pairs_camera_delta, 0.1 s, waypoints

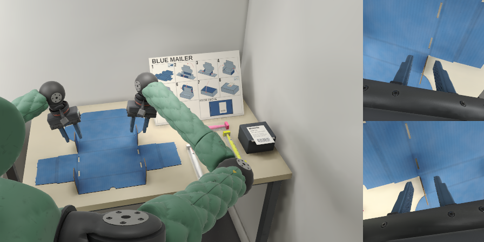R -173 32 1511, -21 81 55, -95 -5 -30, 41. L -417 61 1463, 18 76 62, -96 28 -6, 40. Base. Camera 1880, 2 -81 -59

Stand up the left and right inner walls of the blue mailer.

R: position x=+47 y=+24 z=-3 rotation rx=-0.2 ry=+1.3 rz=-1.8 | L: position x=-35 y=+34 z=-18 rotation rx=-1.1 ry=-1.7 rz=+2.3 | base forward=+0 left=+0 turn_left=+0.0
